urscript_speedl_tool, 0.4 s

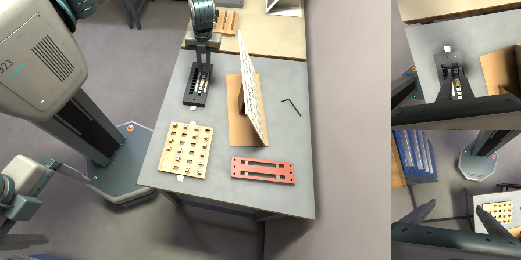R -320 466 49, 0 100 0, 45 0 90, 128. L 1 667 635, 0 100 0, 98 0 -20, 22. Base. Camera 1540, -5 89 45, 100 5 0

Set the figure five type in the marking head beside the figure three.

speedl(in_tool([-0.001, -0.001, 0.001, 0.00, 0.00, 0.00]), a=5) # right
rq_move(0) # right
speedl(in_tool([-0.230, -0.012, 0.003, 0.00, 0.00, 0.00]), a=5) # left
rq_move(211) # left
set_base([0.000, 0.000, 0.000])
